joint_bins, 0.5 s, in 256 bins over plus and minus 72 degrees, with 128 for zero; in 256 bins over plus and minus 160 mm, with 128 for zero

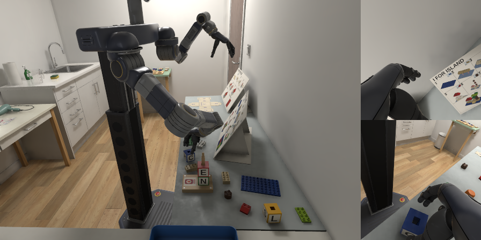R joints 19 57 -113 77 106 -64 -70, 248 -4 71, -28 -21 -94, -61 79 0, 67, tips 15 6 124, 24 88 125, 7 87 125, -10 40 66, -21 39 60. L joints 93 80 -43 113 88 -101 13, 355 402 481, 0 0 -100, -100 0 0, 96, tips 15 12 123, 21 -106 124, 4 -106 125, -13 -107 122, -28 -104 102. Torso joints 680. Base. Camera 528 -925 688, -30 86 -42, 95 30 -6

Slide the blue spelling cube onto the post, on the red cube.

125 122 126 118 127 132 121 142 128 129 128 128 123 128 128 124 128 127 128 129 128 128 128 128 128 128 128 128 128 128 255 128 128 128 128 128 128 128 128 128 128 128 128 128 128 128 128 128 128 128
